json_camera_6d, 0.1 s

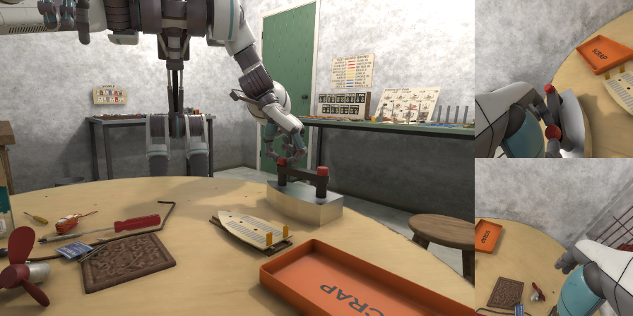R -309 -246 523, 0 98 21, 25 20 -95, 119, tips 21 -14 152, 30 130 154, 6 130 155. L 129 14 771, -1 98 20, -77 -13 63, 12, tips 24 -35 133, 26 -80 136, 9 -55 79. Base. Camera 291, 0 -98 -21
{"right": {"position": [-0.309, -0.246, 0.523], "rotation": [0.967, -0.050, 0.248, 0.253, 0.200, -0.946], "gripper": 0.119, "thumb": [0.021, -0.014, 0.152], "index": [0.030, 0.130, 0.154], "middle": [0.006, 0.130, 0.155]}, "left": {"position": [0.129, 0.014, 0.771], "rotation": [-0.639, 0.152, -0.754, -0.769, -0.133, 0.625], "gripper": 0.012, "thumb": [0.024, -0.035, 0.133], "index": [0.026, -0.080, 0.136], "middle": [0.009, -0.055, 0.079]}, "base": [0.000, 0.000, 0.000]}

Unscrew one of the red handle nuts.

{"right": {"position": [-0.310, -0.246, 0.523], "rotation": [0.967, -0.050, 0.248, 0.253, 0.200, -0.946], "gripper": 0.119, "thumb": [0.021, -0.014, 0.152], "index": [0.030, 0.130, 0.154], "middle": [0.006, 0.130, 0.155]}, "left": {"position": [0.130, 0.016, 0.769], "rotation": [-0.859, 0.110, -0.499, -0.511, -0.180, 0.840], "gripper": 0.014, "thumb": [0.024, -0.032, 0.133], "index": [0.026, -0.082, 0.135], "middle": [0.009, -0.054, 0.079]}, "base": [0.000, 0.000, 0.000]}
